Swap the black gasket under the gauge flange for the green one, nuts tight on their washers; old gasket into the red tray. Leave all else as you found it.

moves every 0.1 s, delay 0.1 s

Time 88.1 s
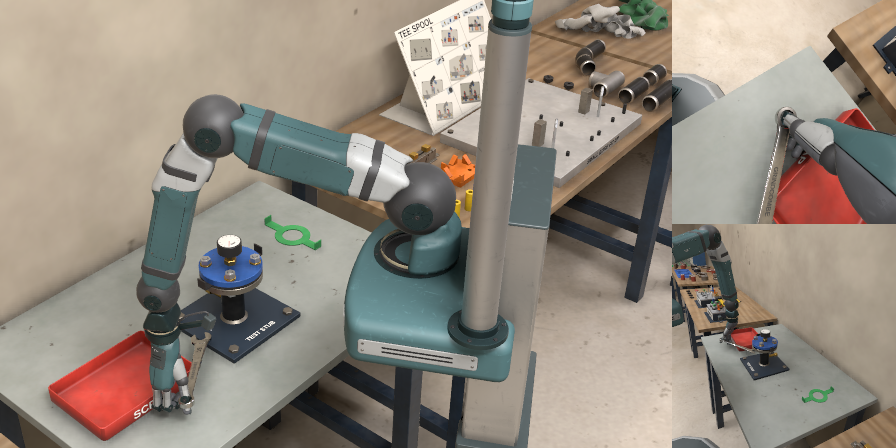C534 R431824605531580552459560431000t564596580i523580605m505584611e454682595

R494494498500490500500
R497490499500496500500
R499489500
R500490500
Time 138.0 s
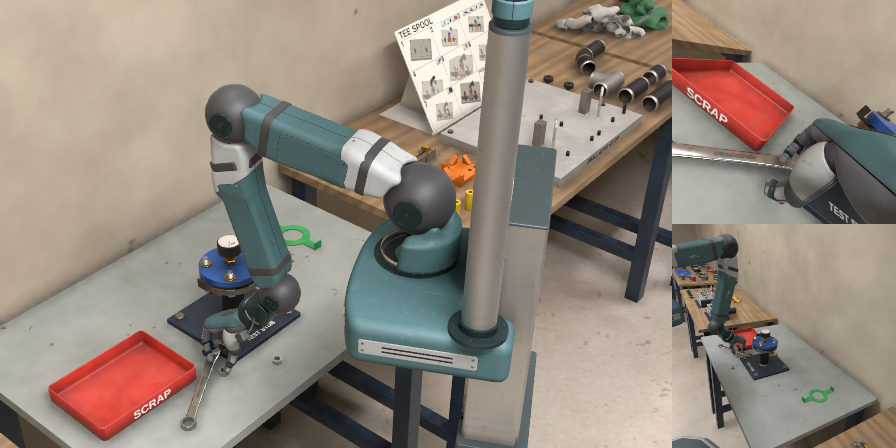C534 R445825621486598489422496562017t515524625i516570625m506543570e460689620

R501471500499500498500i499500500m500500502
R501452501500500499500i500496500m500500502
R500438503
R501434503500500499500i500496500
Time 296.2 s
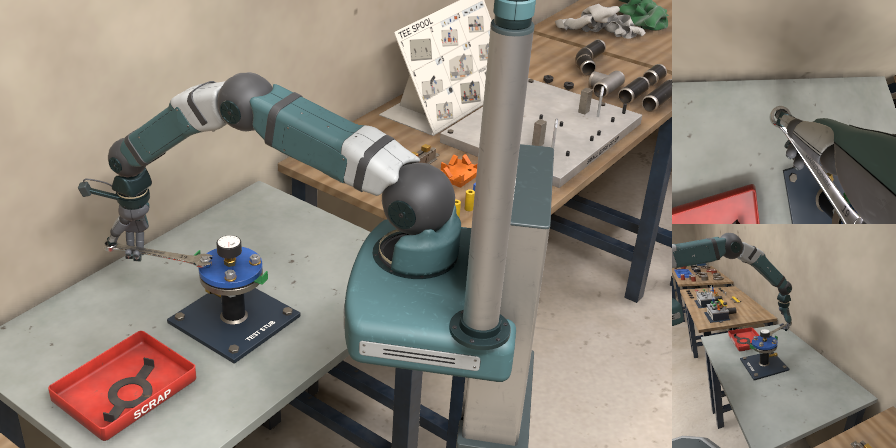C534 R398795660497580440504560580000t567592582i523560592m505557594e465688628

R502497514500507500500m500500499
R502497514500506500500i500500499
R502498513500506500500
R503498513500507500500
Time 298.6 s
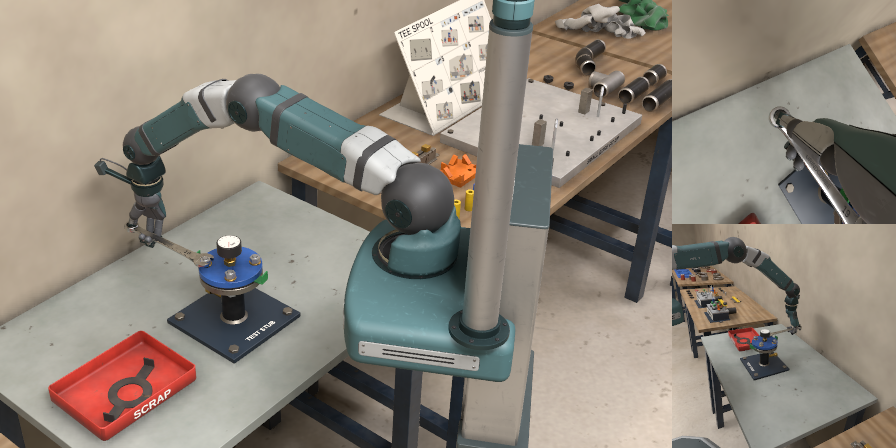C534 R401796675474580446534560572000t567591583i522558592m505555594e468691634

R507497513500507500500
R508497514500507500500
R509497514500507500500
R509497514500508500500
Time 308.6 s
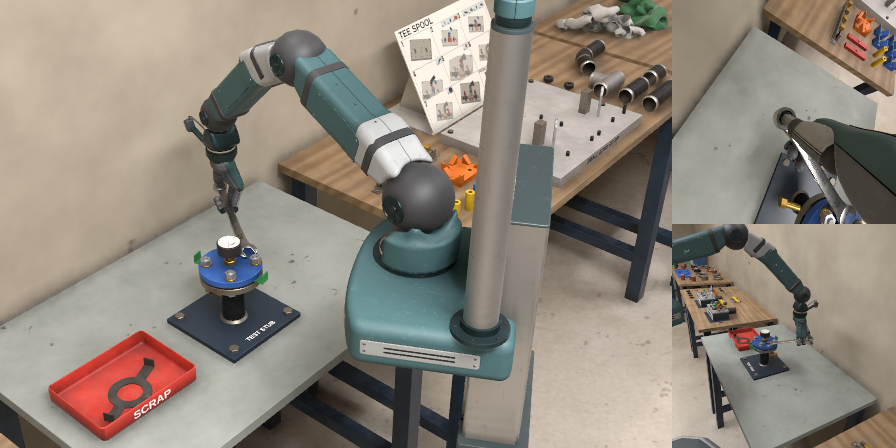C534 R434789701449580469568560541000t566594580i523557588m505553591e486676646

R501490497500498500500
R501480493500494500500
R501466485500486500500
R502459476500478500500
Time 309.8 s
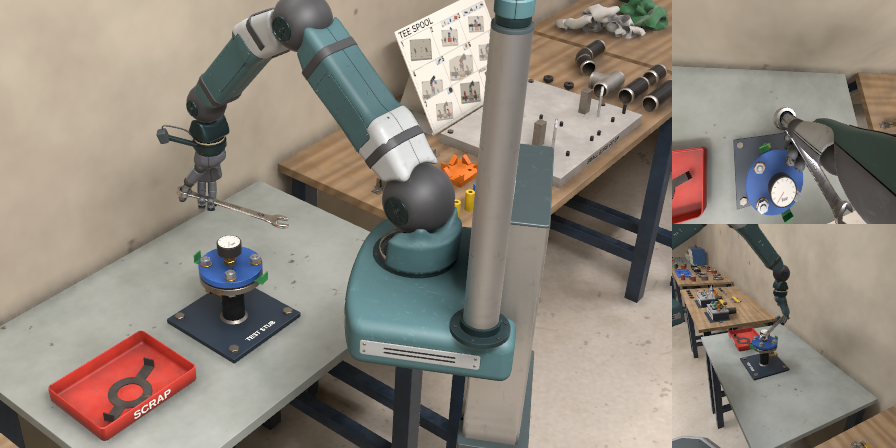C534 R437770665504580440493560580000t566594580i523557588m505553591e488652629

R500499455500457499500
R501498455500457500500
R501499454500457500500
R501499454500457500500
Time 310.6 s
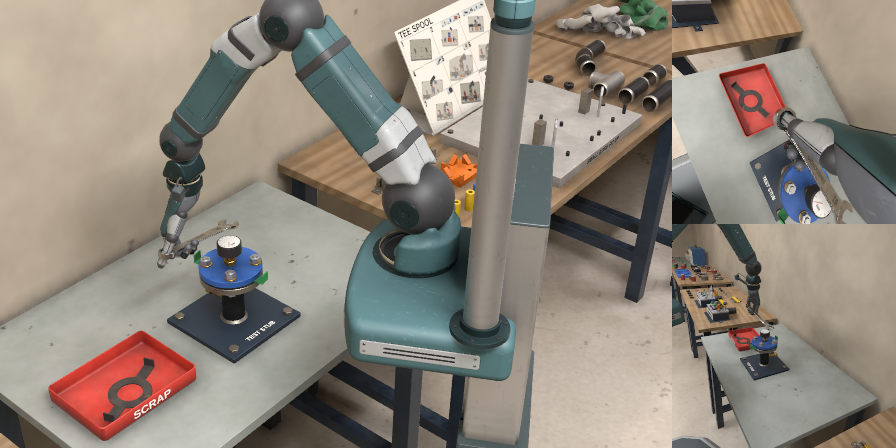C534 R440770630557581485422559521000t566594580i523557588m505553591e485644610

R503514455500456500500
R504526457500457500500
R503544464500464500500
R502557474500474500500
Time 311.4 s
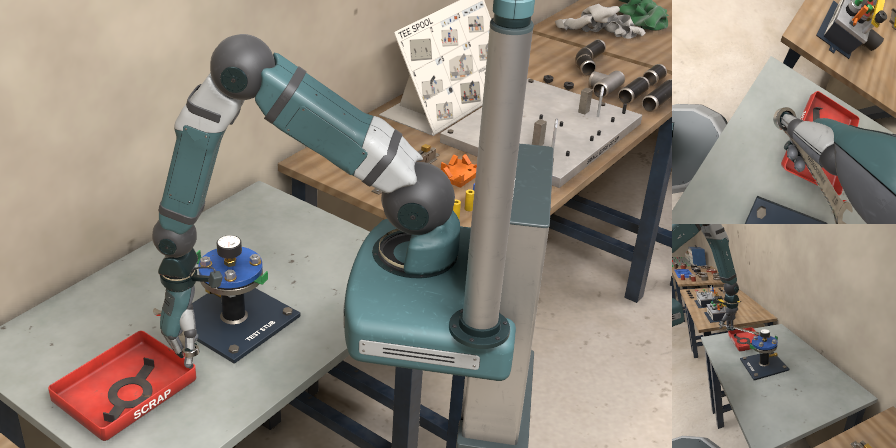C534 R441801607550580534434560455000t566594580i523557588m505553591e466658598

R499514497
R500504499
hold
R500499501500500501500
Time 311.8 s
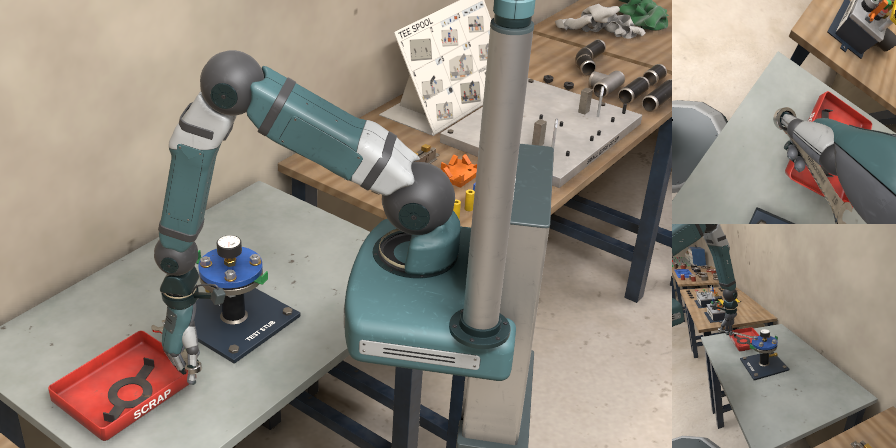C534 R441807606548580535435560453000t566594580i523557588m505553591e462665598

hold
R500499500500500501500
hold
hold
R500511500
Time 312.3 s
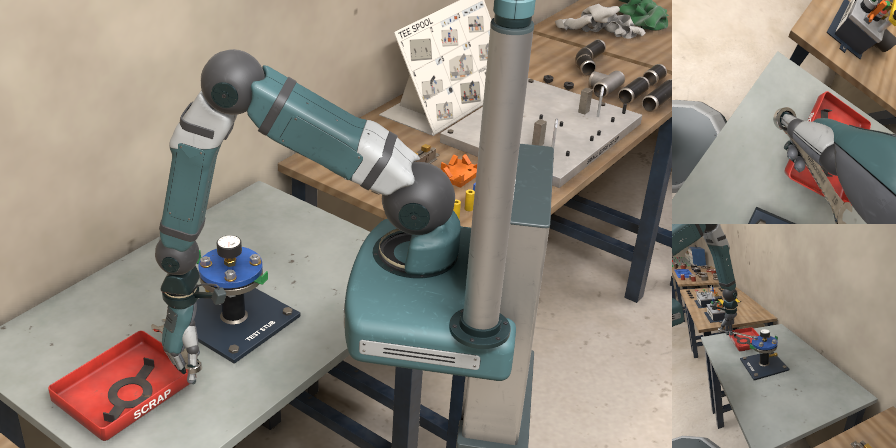C534 R441807606548580536435560453000t566594580i523557588m505553591e462664598

R501523500500501500500
R501535500
R500538500
R500532500500500500500
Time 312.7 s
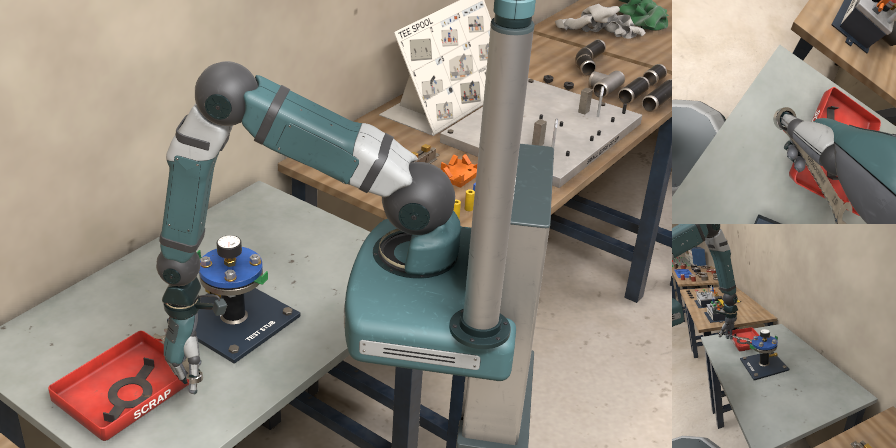C534 R442815606549580535435560454000t566594580i523557588m505553591e459671599

R500521500
R500510500
hold
R500500500
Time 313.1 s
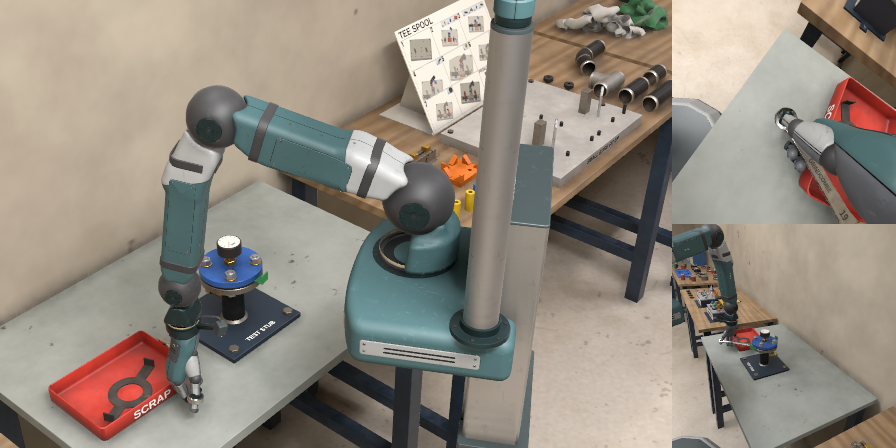C534 R441825606549580535435560454000t565595580i523556588m505552591e455680599

hold
hold
Ri500504505m500506506
Ri500513512m500514513
Ri501517514m500525518
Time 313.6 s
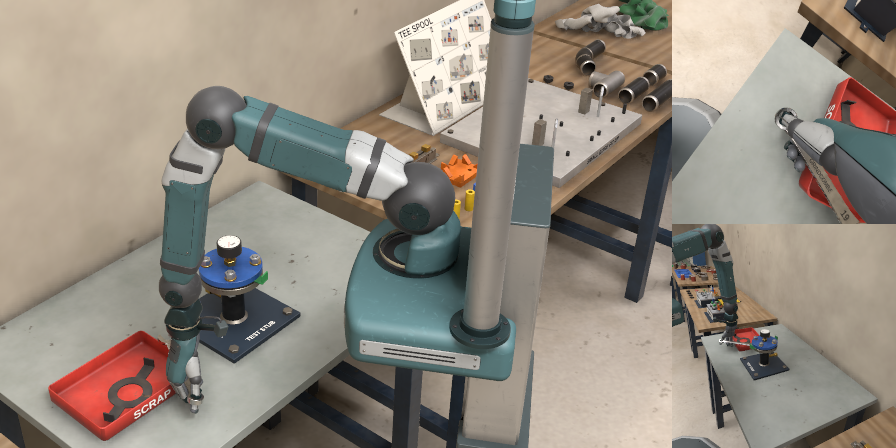C534 R441825606548580535435560454000t565595580i523558591m505555594e455680599

Rt500501500i500519511
R500500500t500501500i500514506m500516508
Rm500510503
Ri500503501
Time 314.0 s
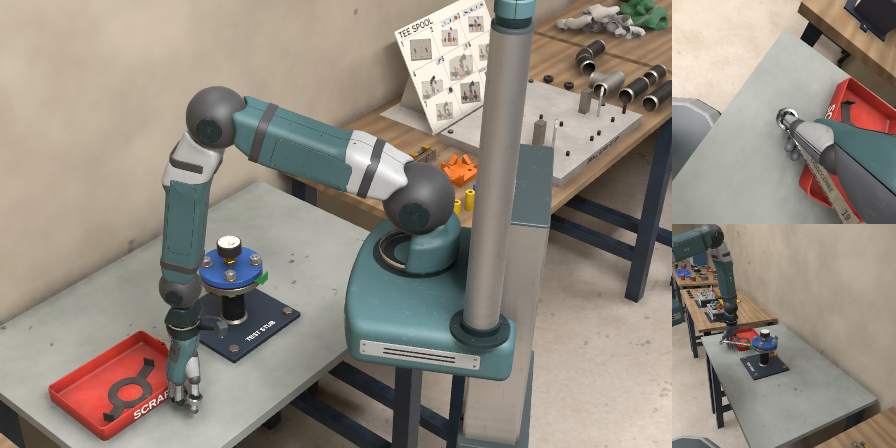C534 R441825606549580535435560454000t564596580i523579604m505579610e455680599

R500500500500499500500t500500499
R500499503500494500500
R499498505500488500500t501500499
R494498504500483500500
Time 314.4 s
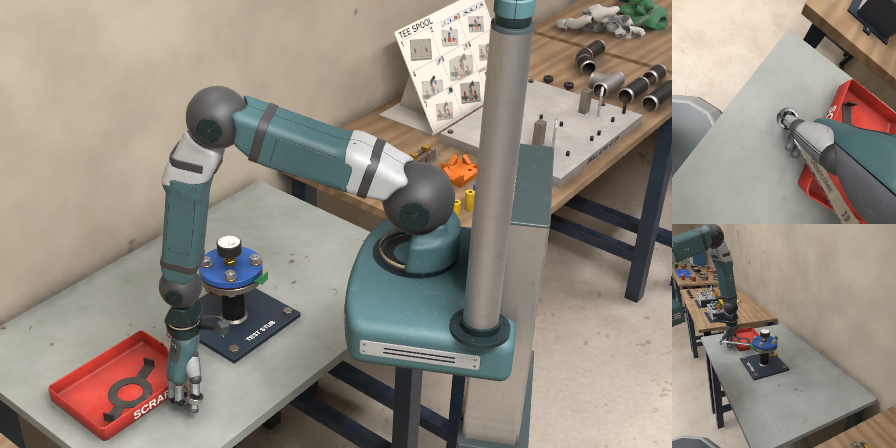C534 R441825607547580538437560450000t563596580i523580605m505584611e455680599

R488498501500479500500
R486499499500478500500
R485499498500477500500t501499500
R487498497500477500500t502499500
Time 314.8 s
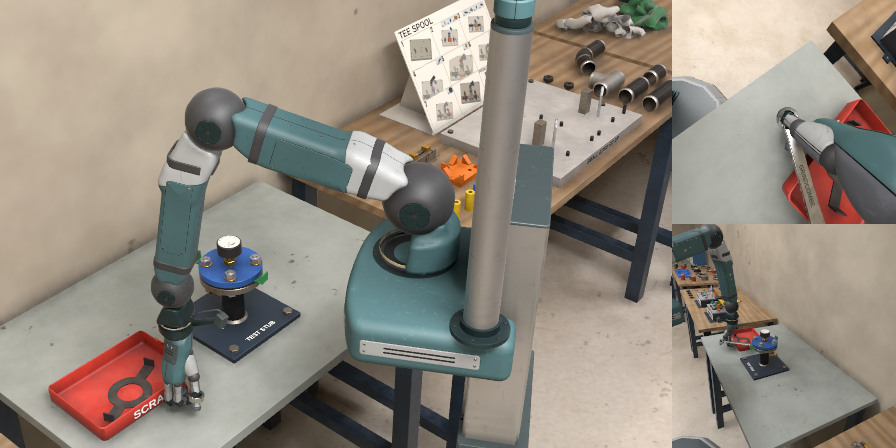C534 R436824608534580549454560435000t564596579i523580605m505584611e455680598

R487498496500478500500
R488498495500480500500
R489498495500482500500
R493494497500488500500t502499501
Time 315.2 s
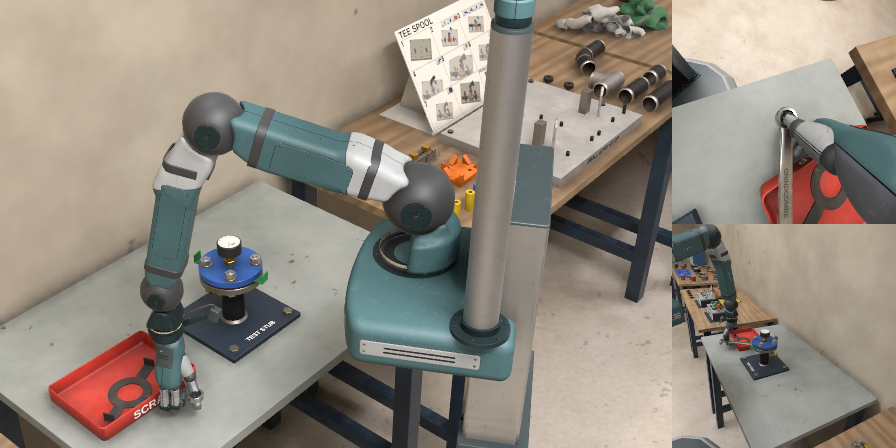C534 R430823606517580558475560424000t564596579i523580605m505584611e454681595

R497491499500494500500
R500489500
R500489500
Rt499501500
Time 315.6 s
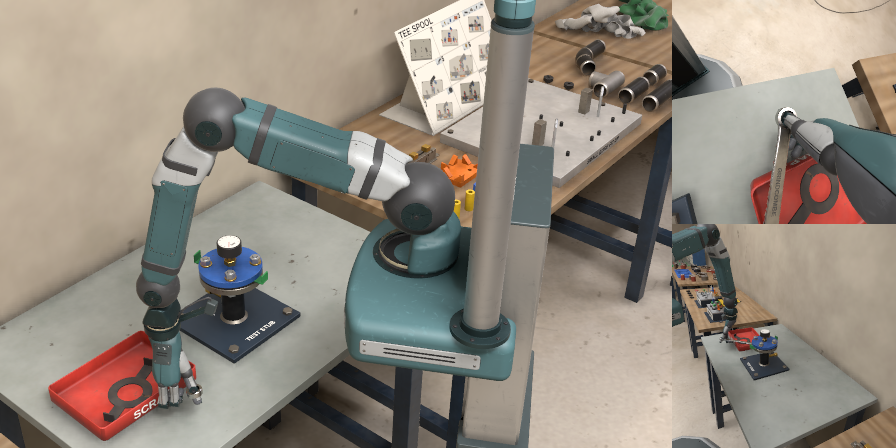C534 R429820606512580559482560422000t566595580i523580605m505584611e455678594

R500497500t498501499
Rt496502499
Rt501499499
Rt502498499
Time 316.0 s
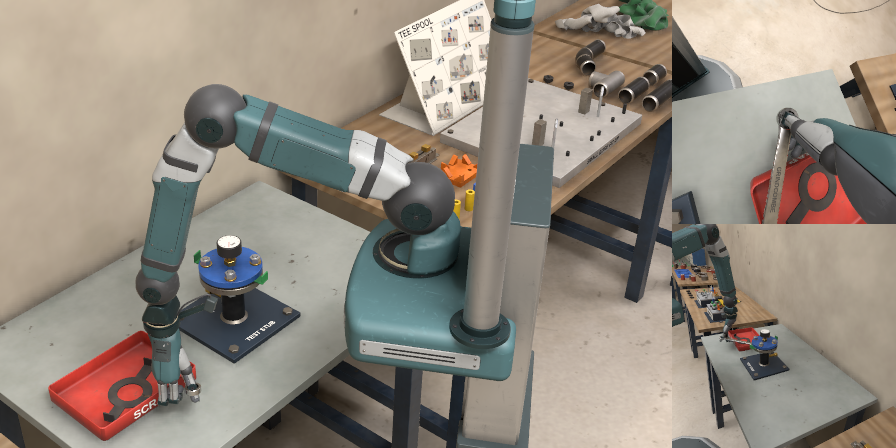C534 R429819606512580559482560422000t562597580i523580605m505584611e455677594

R500505500t504497500
R500514500t503498500
R502515501500503499500t501499500
R504509502500507499500t501499500
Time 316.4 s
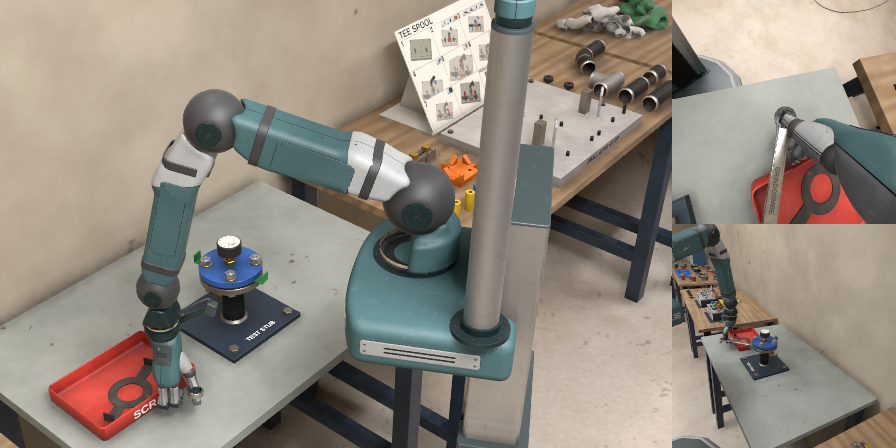C534 R429822606513580559482560422000t564595580i523580605m505584611e454679594

R505502502500509500500t503499500
R506501503500510500500t504499500
R506500503500510500500t504499499
R506500502500510500500t502500499
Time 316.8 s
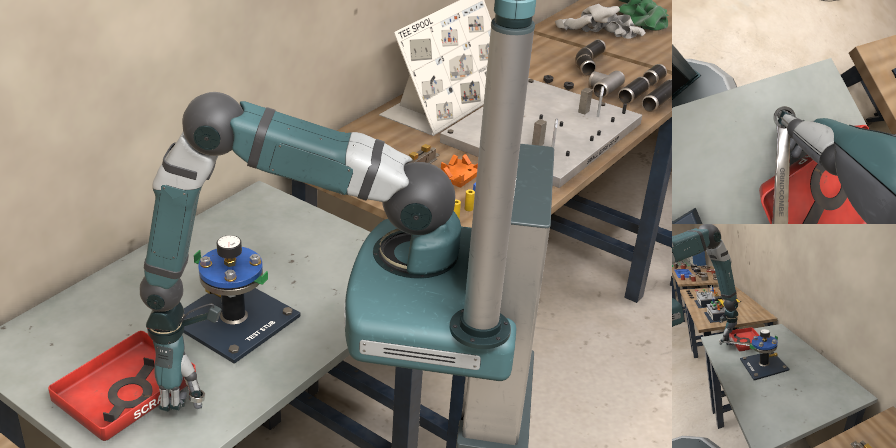C534 R431824607521580556472560425000t566594580i523580605m505584611e454681595

R506500502500510500500t501501499
R506500502500510500500
R506500502500510500500
R506500501500510499500t501501499
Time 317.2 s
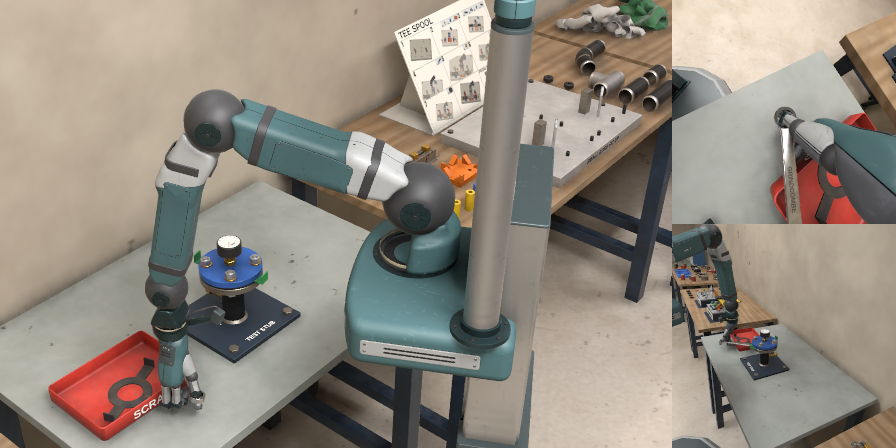C534 R434824607528580553461560430000t565595580i523580605m505584611e454681597

R506499501500509499500t500501499
R505499501500508500500t501500499
R505499501500508500500t499501499
R505500500500508500500
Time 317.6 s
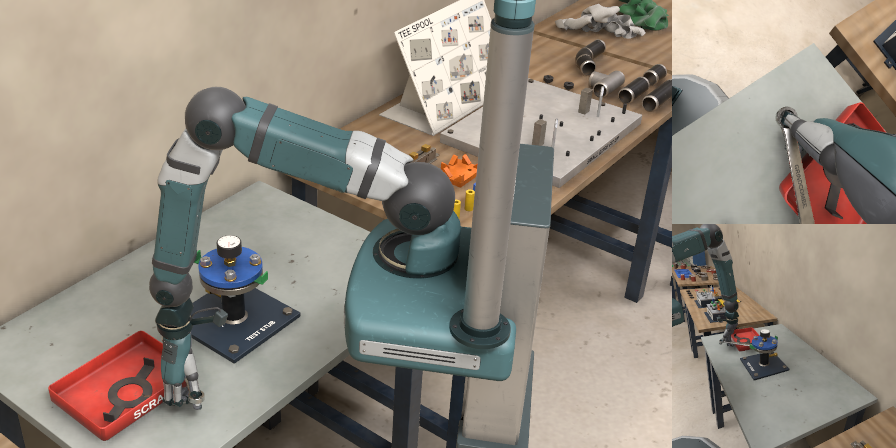C534 R437823608534580549453560435000t565596580i523580605m505584611e455680598

R505500500500508500500t501499499
R505500500500507500500
R504496501500506500500
R502490502500505500500t501499500
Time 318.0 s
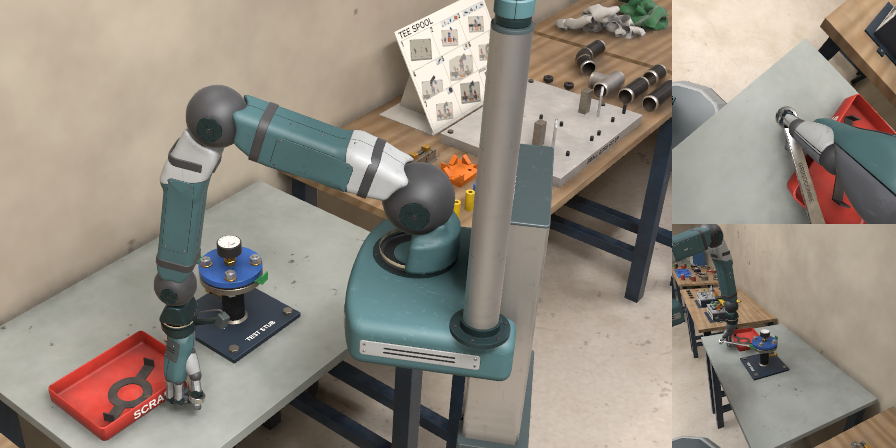C534 R439823607540580545446560441000t564596579i523580605m505584611e455679599

R501484502
R500481502500502499500t500500501
R499480503
R498479504500501500500
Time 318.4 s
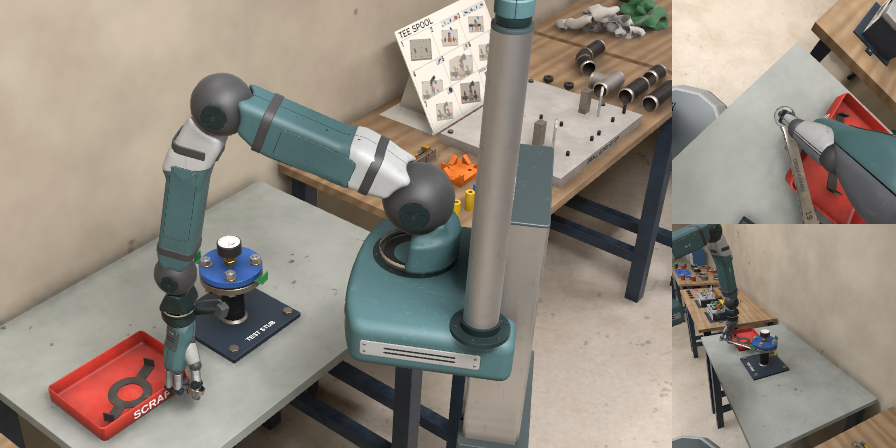C534 R439817608542580543444560443000t565595579i523581605m505584611e457675599

R498479505500501500500
R498479506
R497480506500502500500
R497481506
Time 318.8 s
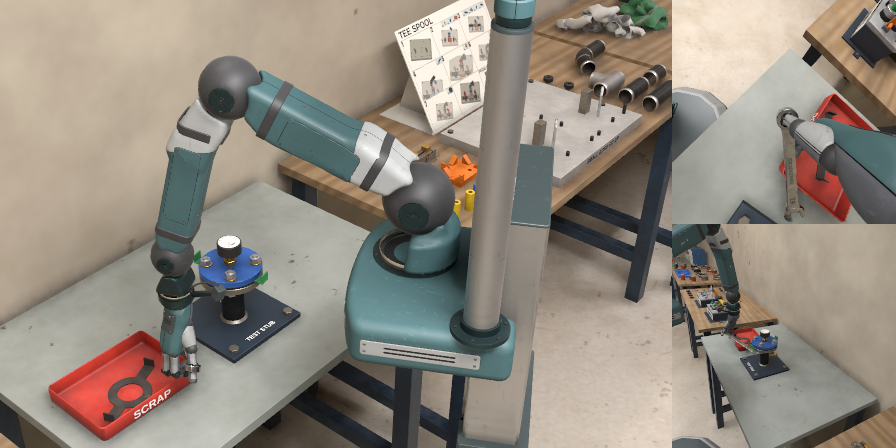C534 R438809610542580543443560443000t564596580i523581605m505584611e461668600

R498487505i500498499
R499493503
Ri500497499
hold
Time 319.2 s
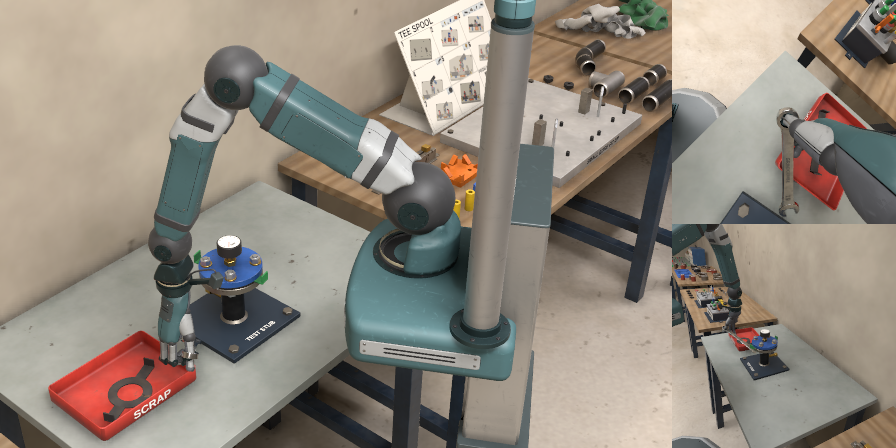C534 R438804612543580542443560444000t565596580i523582605m505584611e463664600

Ri500497499
hold
Rt499500500
R500504498i499497499
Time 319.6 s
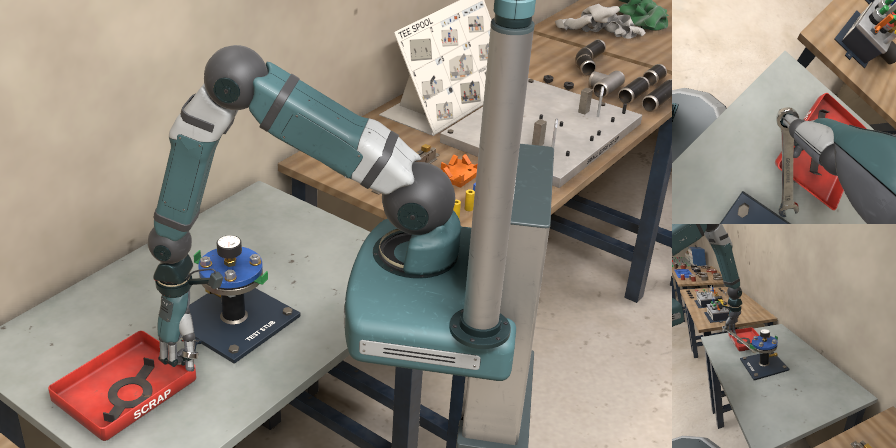C534 R438804612543580542443560444000t565596580i524581605m505584611e463664600

R502509496
R503514495500499500500t501500500
R503515494
R502516495500499500500
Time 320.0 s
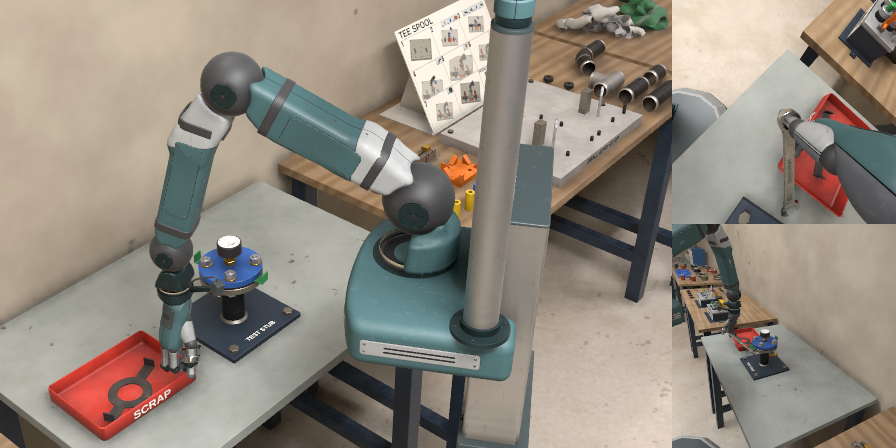C534 R438808611543580542443560444000t564596580i523579604m505584611e462666600

R502517495500499500500
R502517496500498500500
R501516496i501500500
R501516497
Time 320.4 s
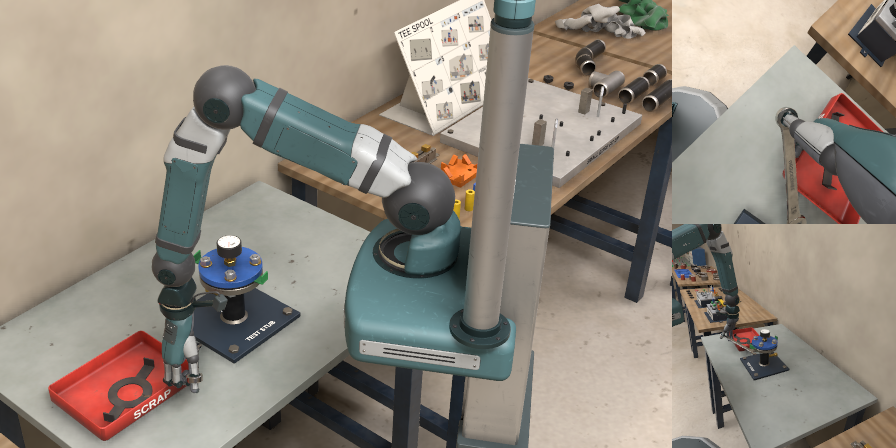C534 R439815609542580543444560443000t565596580i523579604m505584611e459672599

R501517498i500501500
R501517499i500501500
R500516499
R501512499
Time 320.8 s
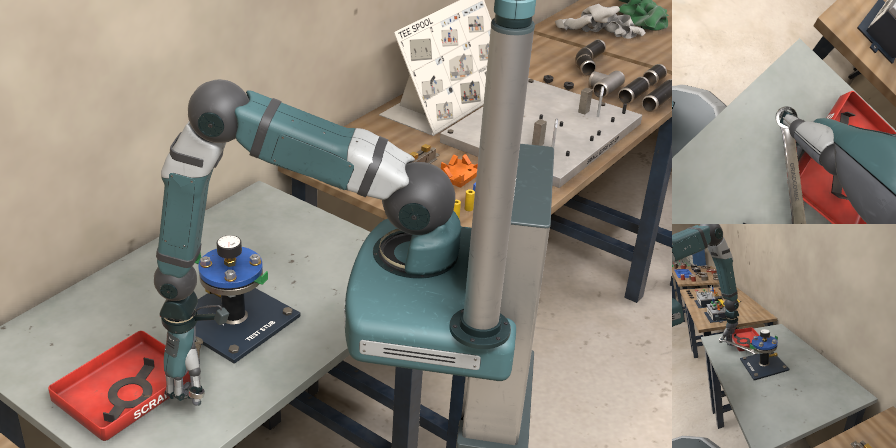C534 R439822608542580543444560443000t565596580i523580604m505584611e456677599

hold
R500501500
hold
hold
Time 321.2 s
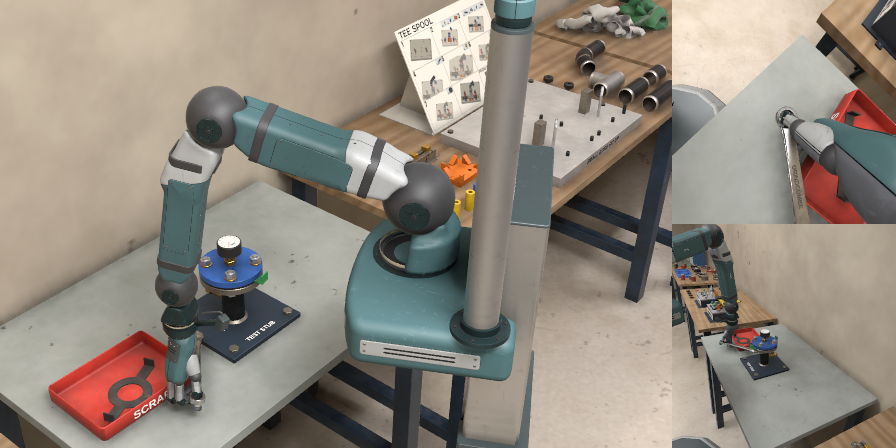C534 R440824608542580543444560443000t564596580i523580604m505584611e455680599

R497500500500496500500
R494500500500490500500
R490500499500484500500
R488500498500480500500
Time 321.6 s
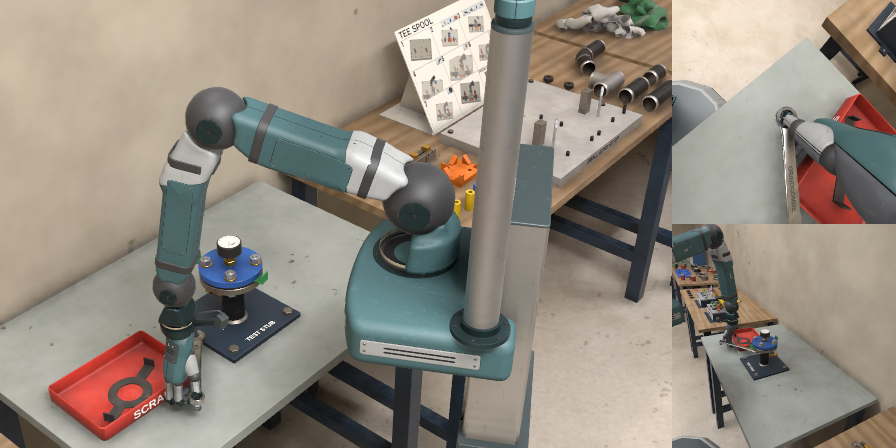C534 R438824608538580547449560438000t564596580i523580604m505584611e455680599

R487499497500479500500
R487498496500479500500
R489498496500480500500
R490497495500481500500t500499500
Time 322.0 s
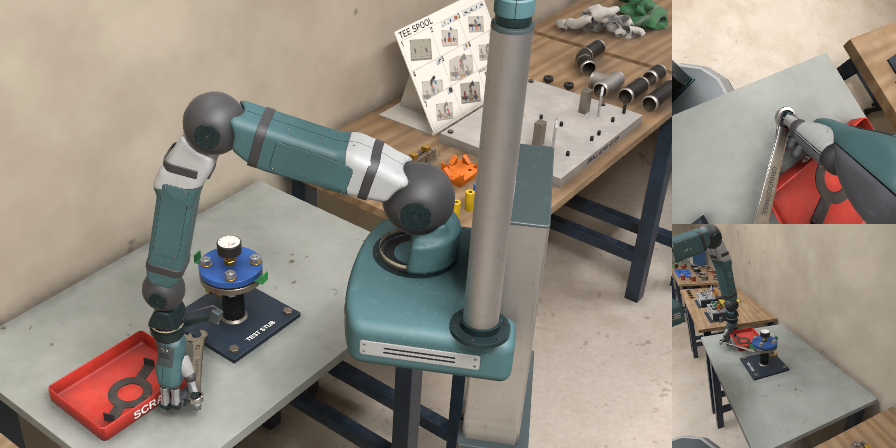C534 R432824607522580556470560426000t564596580i523580604m505584611e454681596

R492495496500486500500
R496492498
R499490500
R500489501500500500500t499501500
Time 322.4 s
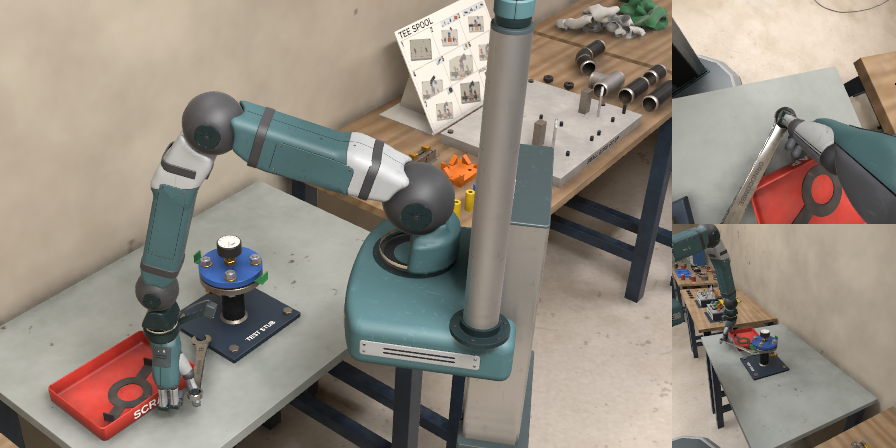C534 R429821606513580559482560422000t564595580i523580604m505584611e454680594

R500492500
R500496500t499501499
Rt500500499
Rt501500499
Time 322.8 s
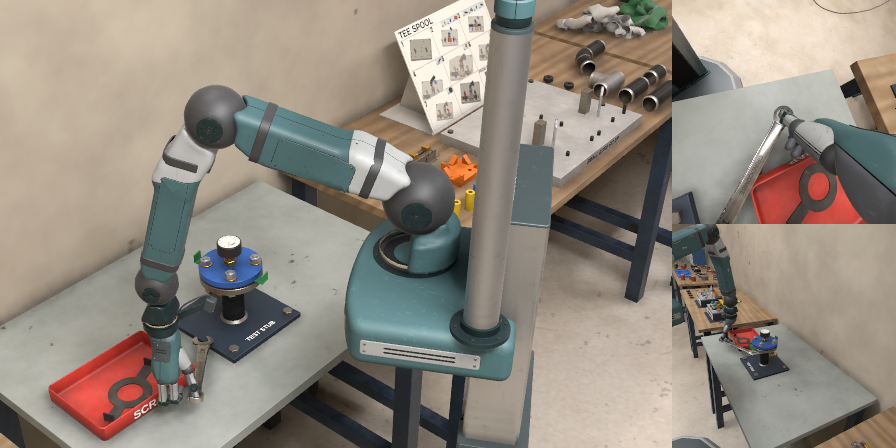C534 R429819606513580559482560422000t563596580i523580604m505584611e455677594

Rt500501499
R500501500
R500509500t501500500
R501516500500501500500
